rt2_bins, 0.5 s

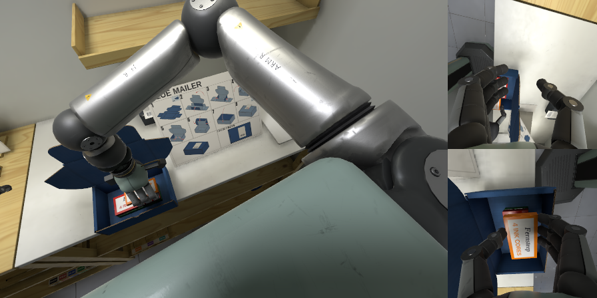R 408 89 114, 0 0 -100, -100 8 0, 50, tips 0 -35 145, 23 33 146, 0 33 146, -23 33 146. L 518 365 273, 5 -4 -100, 100 3 5, 49, tips 0 34 145, 23 -33 146, 0 -33 146, -23 -33 146. Base. Head -29 58. Camera 115 -31 667, 46 -26 -85, -49 -87 0

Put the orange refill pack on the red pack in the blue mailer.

0 140 155 84 127 131 128 183 128 128 128 128 128 128 128 128 128 128 128 128 128 128 128 128 128 128 154 128 128 128 128 128 128 128 128 128 128 128 128 128 128 128 128 128
